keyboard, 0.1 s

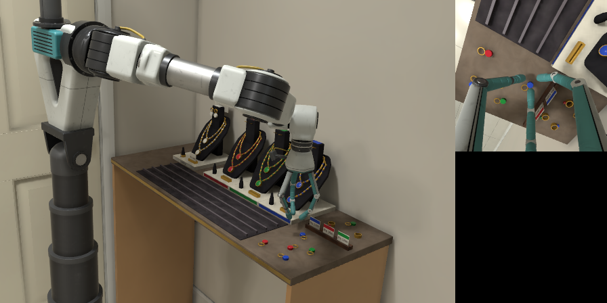R 227 662 1404, 0 100 0, 82 0 58, 25, tips 0 -19 200, 17 9 200, -17 9 200. Base. Camera 722, 1 32 95, 100 -4 0

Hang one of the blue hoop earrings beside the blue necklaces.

B 3 -8 0.0
